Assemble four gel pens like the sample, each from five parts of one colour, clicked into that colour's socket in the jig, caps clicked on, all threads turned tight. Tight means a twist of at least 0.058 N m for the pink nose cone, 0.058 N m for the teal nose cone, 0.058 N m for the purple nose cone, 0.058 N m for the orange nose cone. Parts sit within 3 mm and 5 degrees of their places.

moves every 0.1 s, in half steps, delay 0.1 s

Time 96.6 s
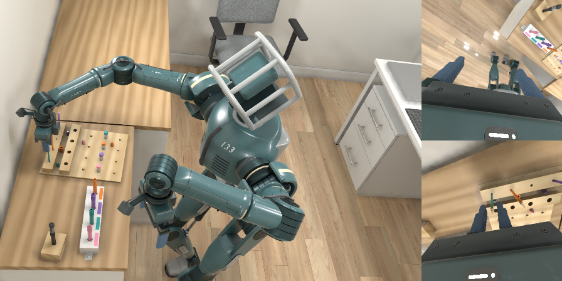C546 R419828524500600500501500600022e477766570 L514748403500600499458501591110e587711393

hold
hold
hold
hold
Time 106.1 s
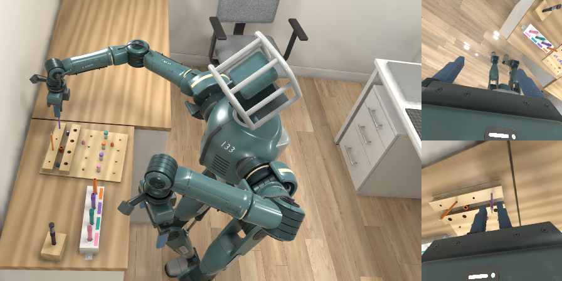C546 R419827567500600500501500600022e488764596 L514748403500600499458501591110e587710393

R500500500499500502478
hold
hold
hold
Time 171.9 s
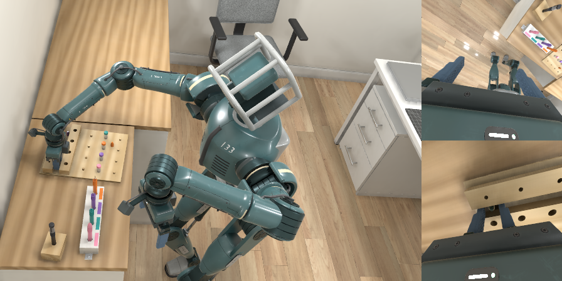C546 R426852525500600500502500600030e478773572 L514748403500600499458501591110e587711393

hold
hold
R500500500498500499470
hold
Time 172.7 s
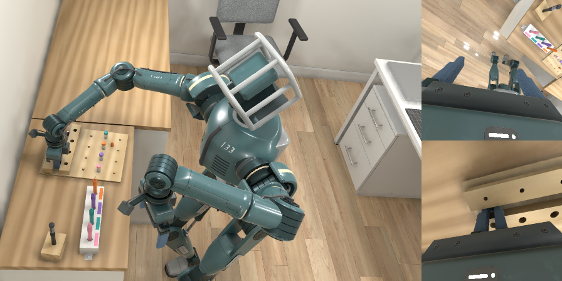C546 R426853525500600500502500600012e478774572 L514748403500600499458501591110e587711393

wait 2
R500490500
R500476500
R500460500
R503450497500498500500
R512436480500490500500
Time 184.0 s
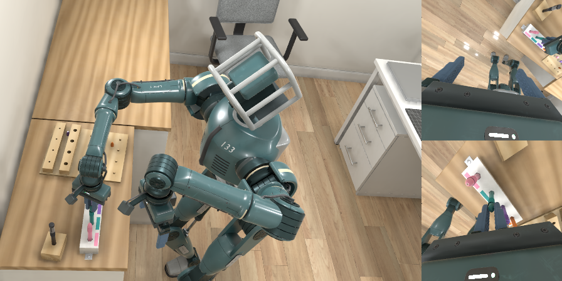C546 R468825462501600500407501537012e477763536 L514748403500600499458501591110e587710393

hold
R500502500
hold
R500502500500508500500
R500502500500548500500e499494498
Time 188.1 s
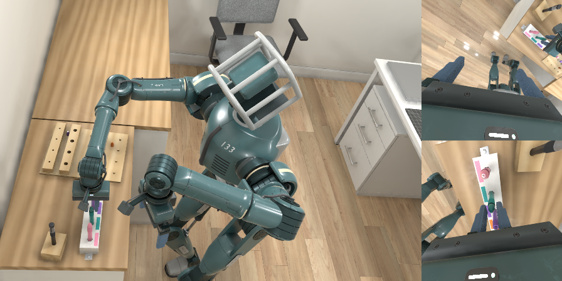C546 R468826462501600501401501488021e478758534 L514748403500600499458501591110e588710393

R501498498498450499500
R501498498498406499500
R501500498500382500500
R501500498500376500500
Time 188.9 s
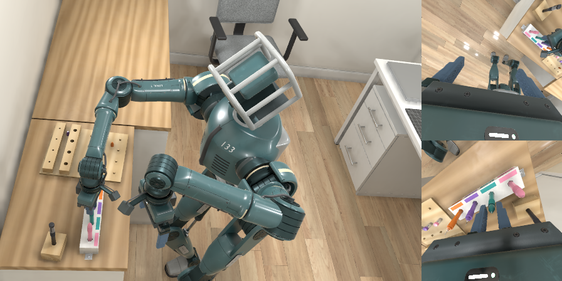C546 R468826462501600500489500401021e478759534 L514748403500600499458501591110e588710393

R500500500498376499500
R500500500498376499500
R500500500500376500500
R500500500500378500500e501496498
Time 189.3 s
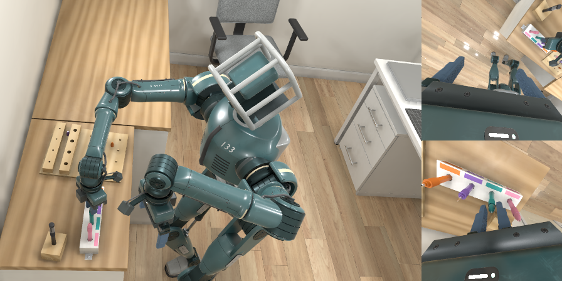C546 R468826462501600500571499429021e477761535 L514748403500600499458501591110e588710393

R500500500500378500500
R498500499500376500500
R500502500500376500500
R500500500500378500500
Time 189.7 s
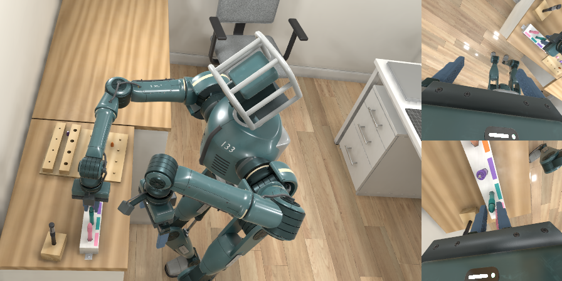C546 R468826462501600500599499510021e477761535 L514748403500600499458501591110e588710393

R500500500500378500500
R500500500500378500500
R500500500500376500500
R500500500500376500500
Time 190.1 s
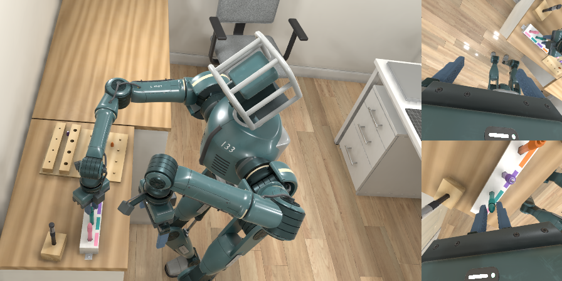C546 R468826462500600500555500584021e477762535 L514748403500600499458501591110e588710393

R500500500500378500500
R500500500501386498479
R500500500501428498500
R500500500500470500500
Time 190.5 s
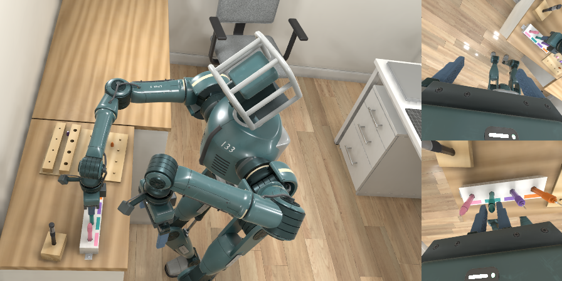C546 R468826462501600500475500597017e477762535 L514748403500600499458501591110e588710393

hold
R500500500500508500500
R500502500500550500500
R500502500500596500500
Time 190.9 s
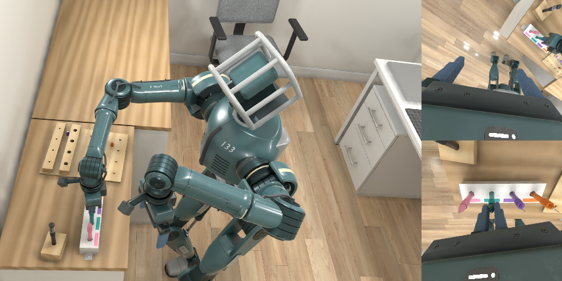C546 R468826462501600500475500597012e477762535 L514748403500600499458501591110e588710393

R500502500500618500500e498494499
R500502500500622500500
R500502500500624500500
R500502500500624500500
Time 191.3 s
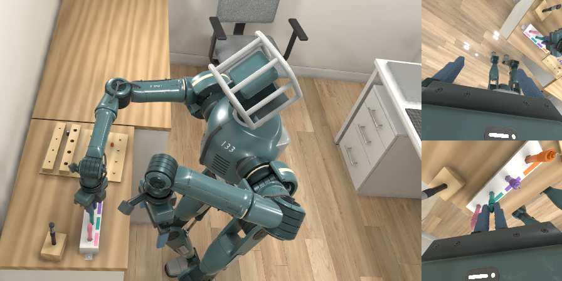C546 R468826462500600500556500583012e477761535 L514748403499600499458501591110e588710393

R500502500500622500500
R500502500500624500500
R500502500500624500500
R500502500500622500500e500492500 Le499500502
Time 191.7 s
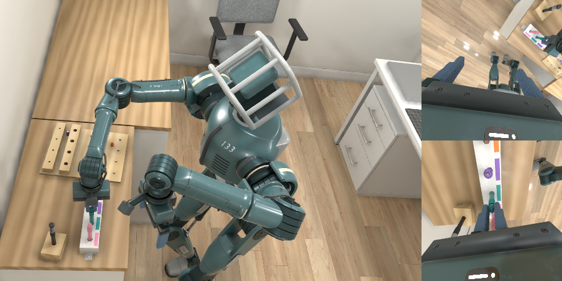C546 R468826462501600500600499509012e477761535 L514748403500600499458501591110e588710393

R500502500500624500500
R500502500500624500500
R500502500500622500500
R500502500500622500500
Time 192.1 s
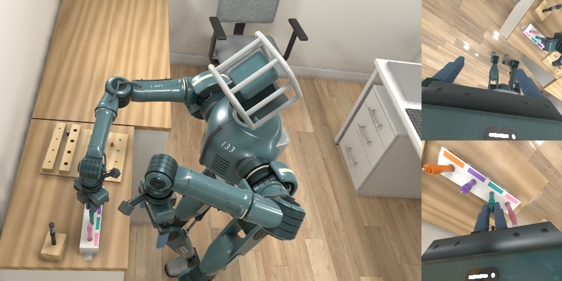C546 R468826462501600500569500428012e477760535 L514748403500600499458501591110e588710393

R500502500500622500500
R500502500500624500500
R500502500500624500500
R500502500500622500500
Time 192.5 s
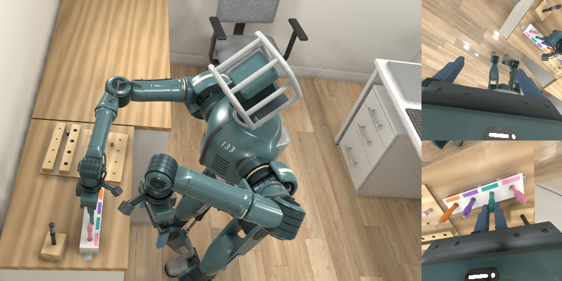C546 R468826462501600500487500401012e477760535 L514748403500600499458501591110e588710393

R500502500500622500500e501492498
R500502500500622500500
R500502500500622500500
R498502499500616500500
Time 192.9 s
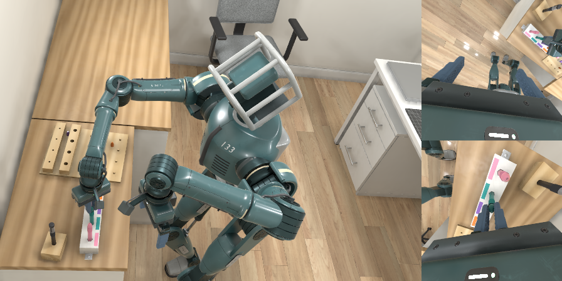C546 R468826462501600500415501447012e478759535 L514748403500600499458501591110e588710393

R498502499500574500500
hold
hold
hold
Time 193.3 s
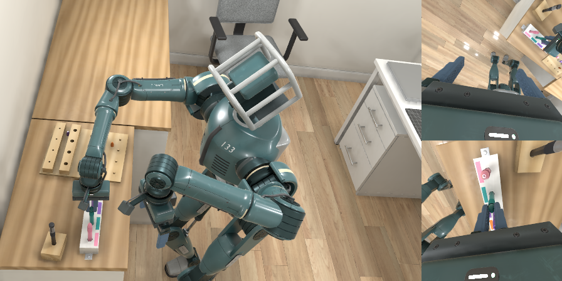C546 R468826462501600500401501488012e478758535 L514748403500600499458501591110e588710393

R500502500499500502510
R500502500499500502509
R500500500500500500500
hold
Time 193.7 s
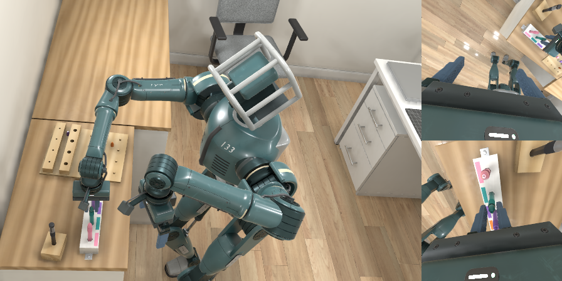C546 R468826462500600500401500488021e478758535 L514748403500600499458501591110e588710393

R501500498500472500500
R501500498500426500500
R500498500500392500500
R500498500500380500500
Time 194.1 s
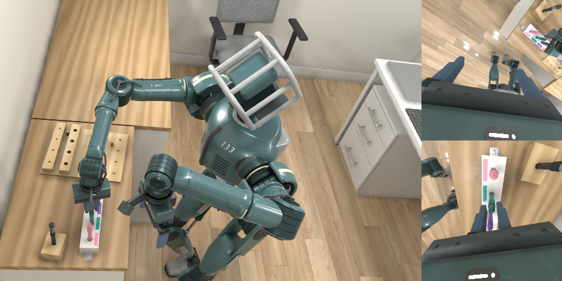C546 R468826462501600500406501465021e478759535 L514748403500600499458501591110e588710393

R500500500500378500500
R500500500500376500500
R500500500500378500500
R500500500500378500500
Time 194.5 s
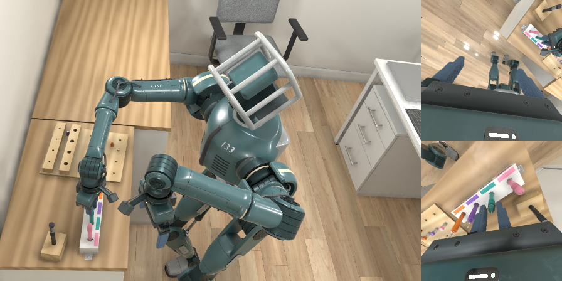C546 R468826462501600500478500402021e477760535 L514748403500600499458501591110e588710393

R498500499500376500500e501498498
R498500499500376500500
R500500500498378499500
R502502501498376499500
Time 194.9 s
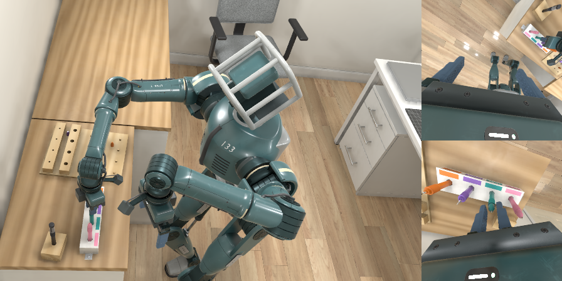C546 R468826462501600500562500422021e478760534 L514748403499600499458501591110e588710393

R500500500500378500500
R500500500500378500500
R500500500500376500500
R500500500500376500500
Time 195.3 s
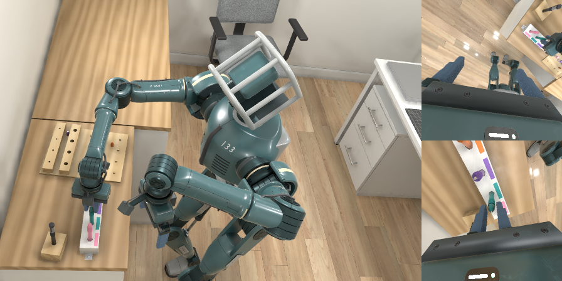C546 R468826462501600500600499499021e477761535 L514748403500600499458501591110e588710393

R500500500500378500500
R500500500500378500500
R500500500500378500500
R500500500500378500500
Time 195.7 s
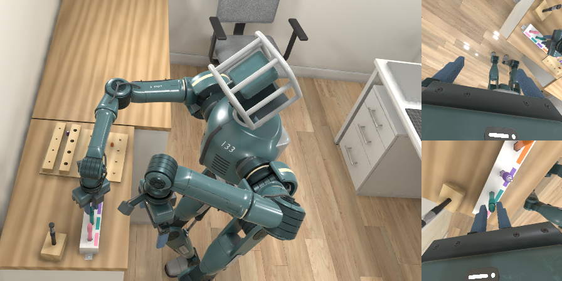C546 R468826462500600500572500570021e477762535 L514748403500600499458501591110e588710393

R500500500500378500500
R500500500500378500500
R500500500500404500479
R500500500500450500500
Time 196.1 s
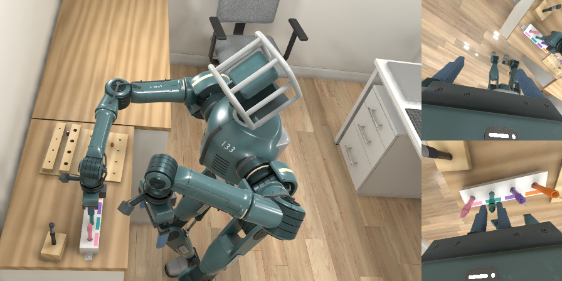C546 R468826462500600500482500598021e477762535 L514748403500600499458501591110e588710393

hold
hold
hold
hold
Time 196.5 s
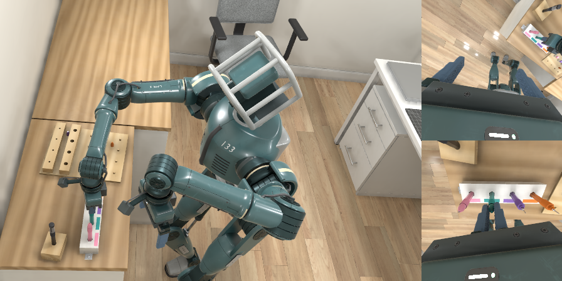C546 R468826462500600500470500595012e477763535 L514748403500600499458501591110e588710393

R500500500500526500500
R500502500500574500500
R500502500500610500500e498494499
R500502500500622500500
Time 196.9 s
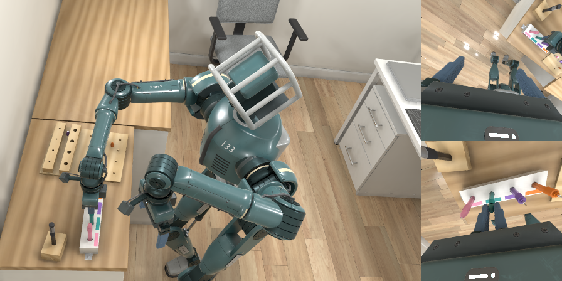C546 R468826462500600500504500600012e477763535 L514748403500600499458501591110e588710393

R500502500500622500500
R500502500500622500500
R500502500498622499500
R500502500498622499500
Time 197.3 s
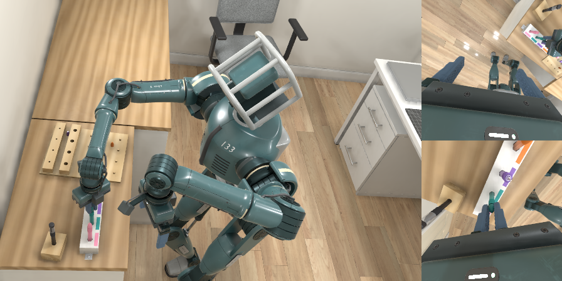C546 R468826462500600500573500569012e477762535 L514748403500600499458501591110e588710393

R500502500498622499500e500494500
R500502500500622500500
R500502500500624500500
R500502500500622500500
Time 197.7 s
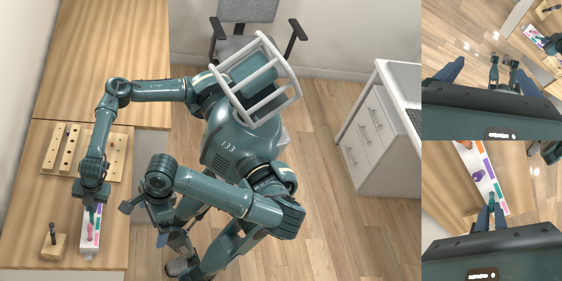C546 R468826462500600500597500476012e477761535 L514748403499600499458501591110e588709393

R500502500500624500500
R500502500500622500500
R500502500500622500500
R500502500500624500500e501492498 Le499500502
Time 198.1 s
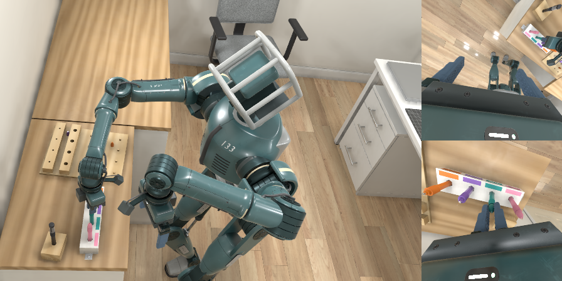C546 R468826462500600500552500415012e477761535 L514748403500600499458501591110e588710393

R500502500500624500500
R500502500500622500500
R501502498500622500500
R501502498500622500500
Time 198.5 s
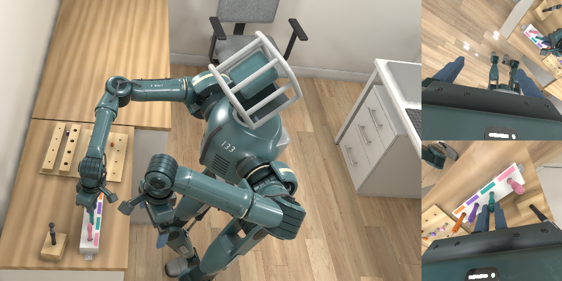C546 R468826462501600500456500410012e477759535 L514748403500600499458501591110e588710393

R500502500500622500500
R498502499500622500500
R498502499500598500500
R500502500499548502500
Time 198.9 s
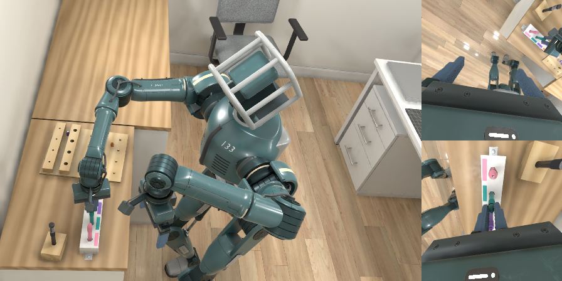C546 R468826462501600500403501476012e478759534 L514748403500600499458501591110e588710393

R500502500499514502500
hold
hold
R498502499500498500510
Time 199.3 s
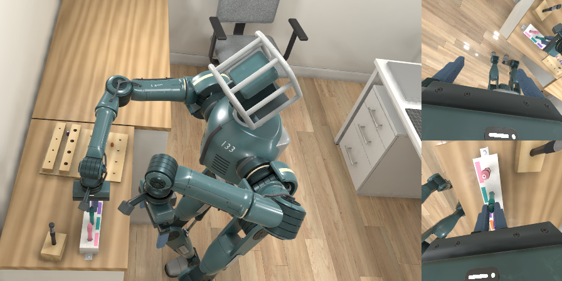C546 R468826462500600500401500489012e478759535 L514748403500600499458501591110e588710393

R498502499500498500509
hold
hold
R500498500500472500500e501494498
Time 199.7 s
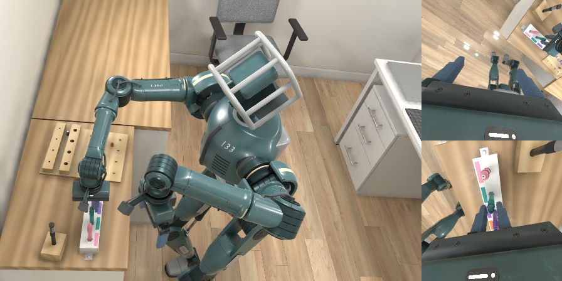C546 R468826462501600500401501488021e478759534 L514748403500600499458501591110e588710393

R500498500500426500500
R501498498500390500500
R500500500500380500500
R500500500500376500500
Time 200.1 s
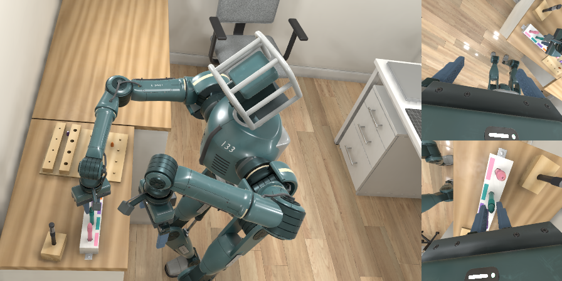C546 R468826462500600500422501437021e478759534 L514748403500600499458501591110e588710393

R500500500500376500500
R500500500500378500500
R500500500500376500500
R500500500500376500500
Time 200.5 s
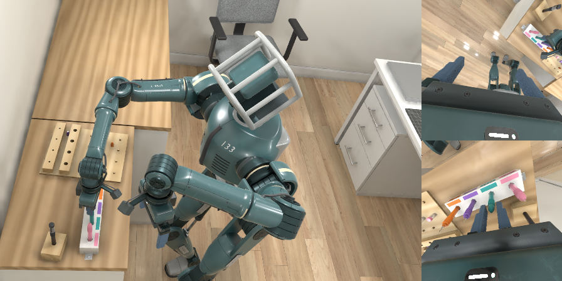C546 R468826462500600500500500400021e478760535 L514748403500600499458501591110e588710393

R500500500500378500500
R500500500500378500500
R500500500500378500500
R500500500500376500500
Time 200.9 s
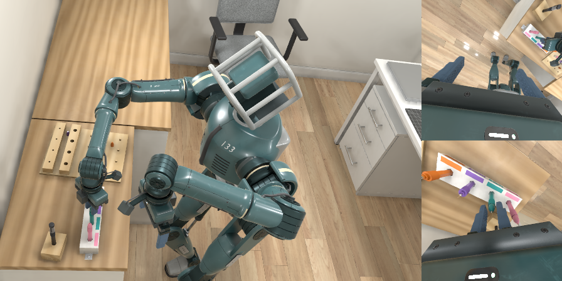C546 R468826462500600500578500438021e477761535 L514748403500600499458501591110e588710393

R500500500500378500500
R500500500500376500500
R500500500500378500500
R499500502501378498500
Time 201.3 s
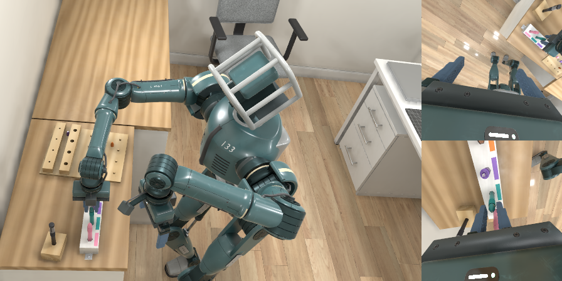C546 R468826461500600500598500522021e477762535 L514748403500600499458501591110e588710393

R499500502501378498500
R500500500500378500500
R500500500500378500500
R500500500500378500500
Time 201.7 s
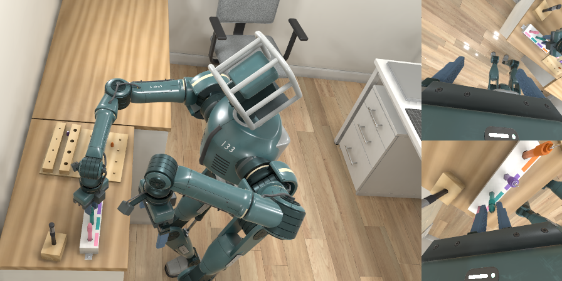C546 R468826462500600500546500589021e477762535 L514748403500600499458501591110e588710393

R501500498500376500500
R500500500500402500479
R500500500500450500500
hold
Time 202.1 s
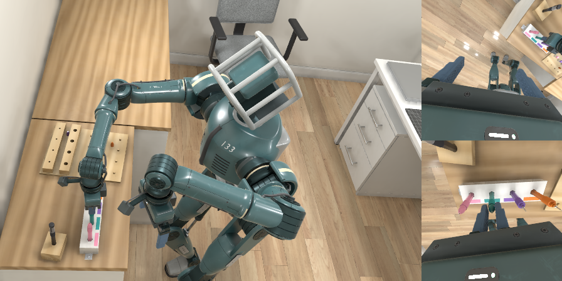C546 R468826462501600500472500596012e477763535 L514748403500600499458501591110e588710393

hold
R500500500500526500500e499494498
R500502500500572500500
R500502500500608500500
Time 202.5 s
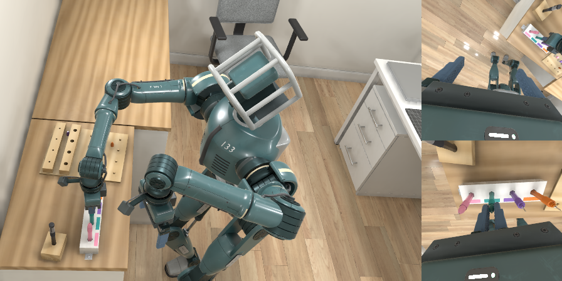C546 R468826462501600500482500598012e477763535 L514748403500600499458501591110e588710393

R500502500500618500500
R500502500500620500500
R500502500500620500500
R500502500500620500500
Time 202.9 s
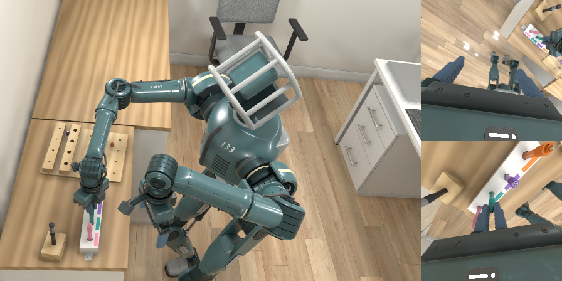C546 R468826462501600500563500578012e477762535 L514748403500600499458501591110e588710393

R500502500500620500500e502492499
R500502500500620500500
R500502500500620500500
R500502500500620500500
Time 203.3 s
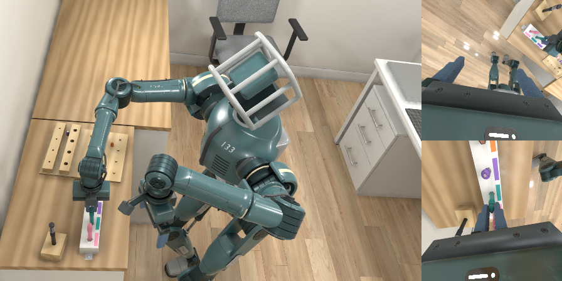C546 R468826462501600500600499503012e477761535 L514748403500600499458501591110e588710393

R500502500500622500500
R498502499500618500500
R498502499500618500500
R500502500500620500500
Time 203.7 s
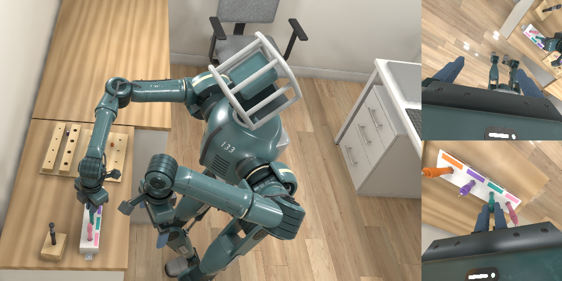C546 R468826462501600500567499426012e477761535 L514748403500600499458501591110e588710393

R500502500500620500500
R500502500500618500500
R498502499500620500500e501492498
R498502499500622500500
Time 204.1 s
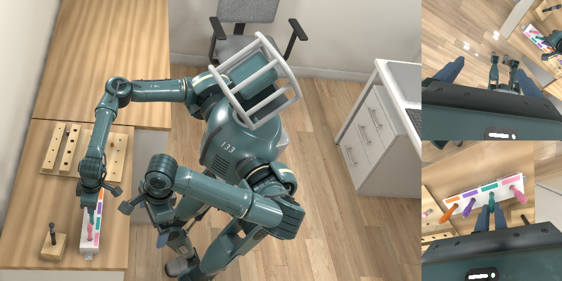C546 R468826462501600500487500401012e477761535 L514748403500600499458501591110e588710393

R500502500500620500500
R500502500500596500500
R500502500500550500500
hold
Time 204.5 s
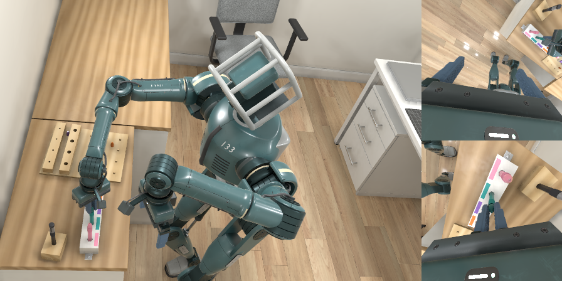C546 R468826462501600500424500435012e477759535 L514748403500600499458501591110e588710393

hold
R498502499500540500500
R500502500500578500500
R501502498500578500500
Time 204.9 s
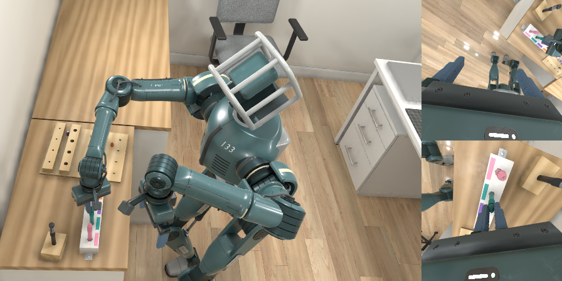C546 R468826462501600500417500445012e477759535 L514748403500600499458501591110e588710393

R501502498500554500500
R498502499500528500500
hold
R500502500500494500500
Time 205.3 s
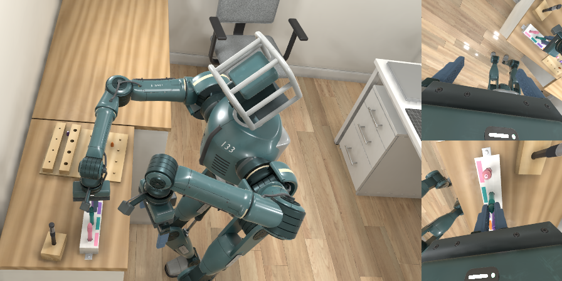C546 R468826462500600500401500484012e478759535 L514748403500600499458501591110e588710393

R500502500500484500500
R500502500500478500500
R500502500500480500500
R500502500500486500500
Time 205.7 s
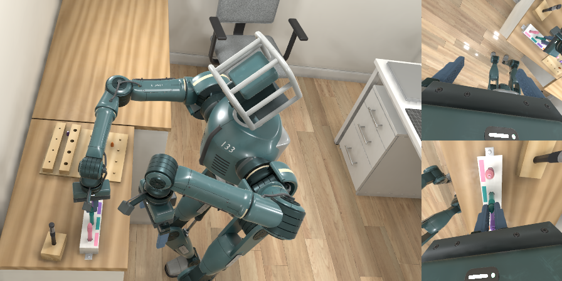C546 R468826462501600500403500474012e477759535 L514748403500600499458501591110e588710393

R500502500500492500518
hold
hold
hold
